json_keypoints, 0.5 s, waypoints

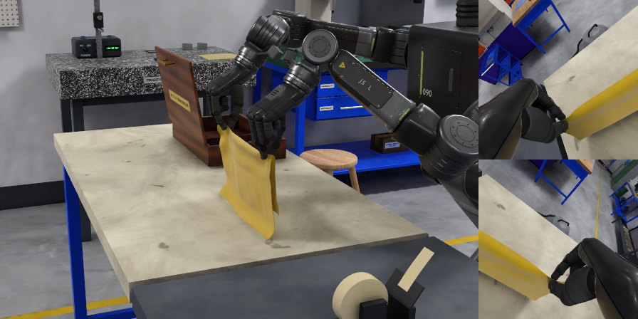R 597 -85 177, 0 0 -100, 100 -1 0, 0, tips 16 36 123, 17 51 124, 6 45 63, -10 43 56, -22 42 51. L 599 160 175, -1 0 -100, -100 1 1, 0, tips 15 -37 125, 17 -50 125, 6 -45 63, -10 -43 56, -22 -42 51. Base. Camera 1103 1321 535, -34 -90 -28, -93 36 0
{"right": {"points": [597.4, -85.0, 296.7, 586.8, -84.6, 176.7, 606.8, -84.9, 176.6], "thumb": [15.7, 36.1, 123.3], "index": [16.9, 50.6, 123.8], "middle": [6.3, 44.7, 63.0], "ring": [-10.4, 43.1, 55.7], "little": [-21.8, 41.8, 50.9]}, "left": {"points": [600.4, 159.5, 295.5, 589.5, 159.7, 175.6, 609.5, 159.5, 175.4], "thumb": [15.4, -36.7, 124.7], "index": [16.7, -50.4, 125.3], "middle": [6.1, -44.8, 62.9], "ring": [-10.0, -42.9, 55.9], "little": [-21.8, -41.6, 51.2]}, "base": [0.0, 0.0, 0.000]}

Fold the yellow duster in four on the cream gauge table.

{"right": {"points": [604.9, -85.5, 302.9, 594.6, -85.1, 182.9, 614.6, -85.3, 182.9], "thumb": [15.8, 42.9, 121.0], "index": [17.8, 43.7, 121.0], "middle": [6.3, 44.8, 63.1], "ring": [-10.6, 43.5, 55.4], "little": [-21.2, 41.3, 51.3]}, "left": {"points": [607.5, 158.9, 301.5, 597.5, 159.3, 181.5, 617.5, 159.1, 181.5], "thumb": [16.5, -50.7, 120.1], "index": [19.0, -37.6, 120.4], "middle": [6.1, -44.8, 62.8], "ring": [-10.2, -43.2, 55.7], "little": [-21.2, -40.8, 51.5]}, "base": [-0.5, 0.2, 0.001]}
